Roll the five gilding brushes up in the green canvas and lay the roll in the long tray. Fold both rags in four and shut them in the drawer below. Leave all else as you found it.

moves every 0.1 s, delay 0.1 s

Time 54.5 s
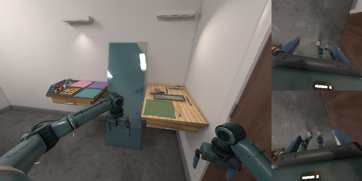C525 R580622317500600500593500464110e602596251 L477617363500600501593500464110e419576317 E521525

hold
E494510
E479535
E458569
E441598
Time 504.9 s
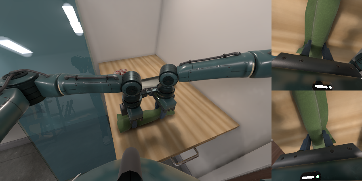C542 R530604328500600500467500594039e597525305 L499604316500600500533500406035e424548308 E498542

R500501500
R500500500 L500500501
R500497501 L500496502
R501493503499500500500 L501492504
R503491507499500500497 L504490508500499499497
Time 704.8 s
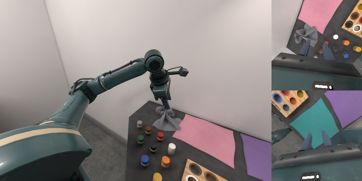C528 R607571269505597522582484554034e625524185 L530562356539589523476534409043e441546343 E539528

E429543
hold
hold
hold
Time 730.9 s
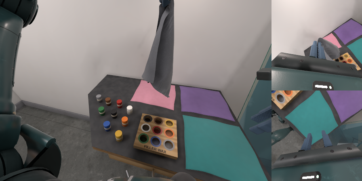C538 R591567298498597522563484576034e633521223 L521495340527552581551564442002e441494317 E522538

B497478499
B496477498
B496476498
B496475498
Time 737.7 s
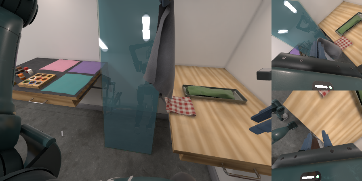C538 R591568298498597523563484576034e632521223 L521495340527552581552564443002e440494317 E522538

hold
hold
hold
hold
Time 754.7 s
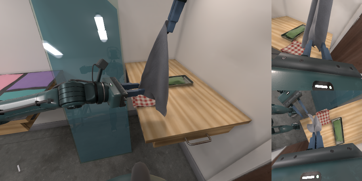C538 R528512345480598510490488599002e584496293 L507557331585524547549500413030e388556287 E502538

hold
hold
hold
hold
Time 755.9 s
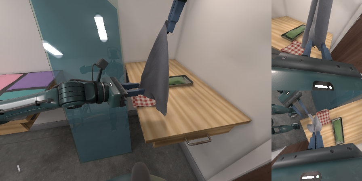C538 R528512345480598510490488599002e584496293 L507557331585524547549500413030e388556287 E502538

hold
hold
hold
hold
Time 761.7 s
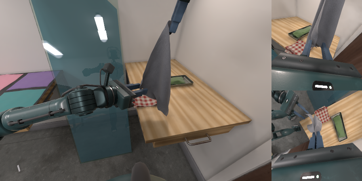C538 R530513344482597514507488599002e587496291 L509560335575524561563500422033e395565290 E502538

R506499498500511500500 L498499498
R506499497500511500500 L498500498
R506500497500511500500 L497499498
R505500496500512500500 L498499500
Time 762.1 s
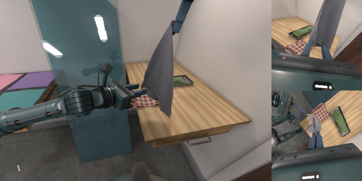C538 R532512343484597516521487597002e589495290 L508560334575524561563500422033e394565289 E502538

R504500494500512500500e505495493 L499499502
R503500493500511500500e505494492 L500499503
R503500492500511500500 L500498503
R504500493500511500500 L500498503
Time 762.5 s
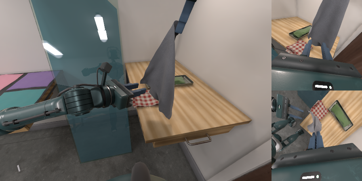C538 R534512340488597519539487591002e592493286 L507559335575524561563500422033e394564289 E502538

R504500493500511500500 L500499503
R503499493500511500500 L500499502
R503500493500511500500 L500499502
R503500494499509500500 L500499502
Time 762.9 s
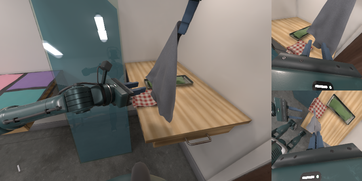C538 R536512337491597521553487584002e594492284 L507559336575524561563500422033e394563290 E502538

R502500496499506500500
R501500498500503500500 L500500501
hold
hold
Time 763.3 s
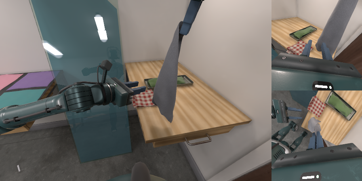C538 R536512336492597521558488581002e594492284 L507559337575524561563500422033e394563290 E502538

hold
hold
hold
hold
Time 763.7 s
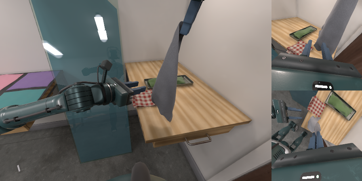C538 R536512336492597521558488581002e594492284 L507559337575524561563500422033e394563290 E502538

hold
hold
hold
hold
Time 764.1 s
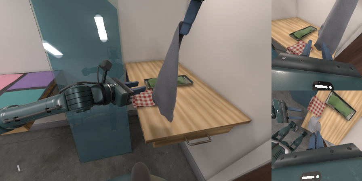C538 R536512336492597521558488581002e594492284 L507559337575524561563500422033e394563290 E502538

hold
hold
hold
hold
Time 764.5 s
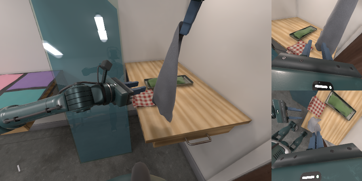C538 R536512336492597521558488581002e594492284 L507559337575524561563500422033e394563290 E502538

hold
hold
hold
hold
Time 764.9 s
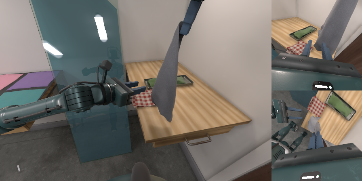C538 R536512336492597521558488581002e594492284 L507559337575524561563500422033e394563290 E502538

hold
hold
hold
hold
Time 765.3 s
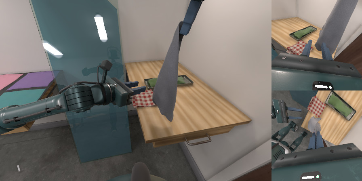C538 R536512336492597521558488581002e594492284 L507559337575524561563500422033e394563290 E502538

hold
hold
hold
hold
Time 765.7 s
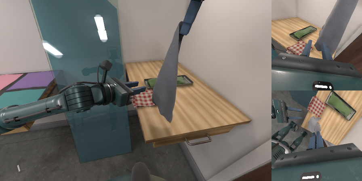C538 R536512336492597521558488581002e594492284 L507559337575524561563500422033e394563290 E502538

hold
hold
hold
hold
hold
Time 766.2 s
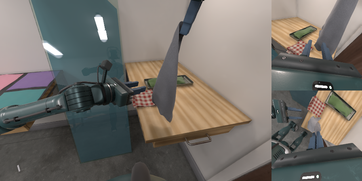C538 R536512336492597521558488581002e594492284 L507559337575524561563500422033e394563290 E502538

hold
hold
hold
R500499501500498499500
R500499503500494499500
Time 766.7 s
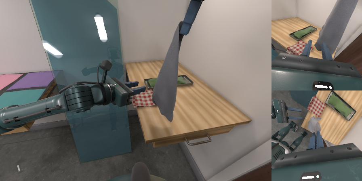C538 R536512336492598521557488581002e594492284 L507559337575524561563500422033e394563290 E502538

R500500505500490499500
R501500506501488498500
R501500507501487498500
R500500507501486498500e497501502
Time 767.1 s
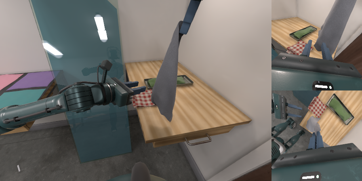C538 R537512338491598520542486589002e593493286 L507559337575524561563500422033e394563290 E502538

R501500507500486498500
R501499506501485498500
R500500506501485498500
R500500507501486498500
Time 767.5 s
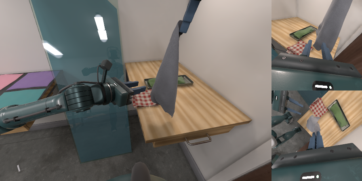C538 R537512341490598519522484596002e592494287 L507559337575524561563500422033e394563290 E502538

R501500507500486498500
R501500507500486498500
R501500507500486498500
R500500507501486498500
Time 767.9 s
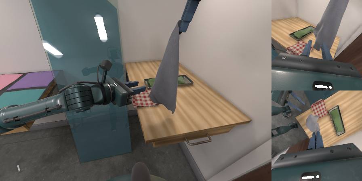C538 R537512344489598517502483599002e590495289 L507559337575524561563500422033e394563290 E502538

R500500507501486497500
R500499506502486496500
R499499506502487495500e493497501
R499499506503487495500e494496500
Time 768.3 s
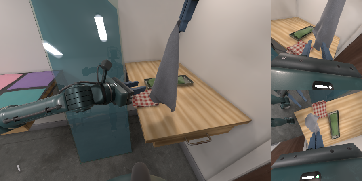C538 R537512347491598517481481596002e587495291 L507559337575524561563500422033e394563290 E502538

R499499506503487495500
R500500506502487495500
R499500506502487495500
R499499506502487495500
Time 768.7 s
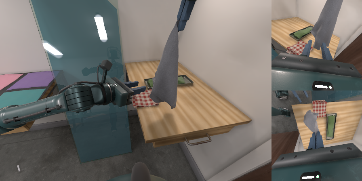C538 R537512349494598519464480591002e585495291 L507559337575524561563500422033e394563290 E502538

R499499506502487495500
R499499507502487496500
R499500507503486496500
R499500506503486495500
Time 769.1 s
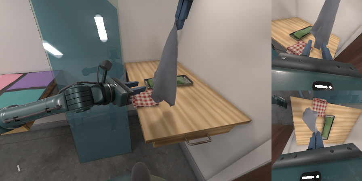C538 R536511352497598521446481582002e582495292 L507559337575524561563500422033e394563290 E502538

R499499506502487495500
R498499506502487495500
R498500506503487495500
R498500505504487495500e499497498
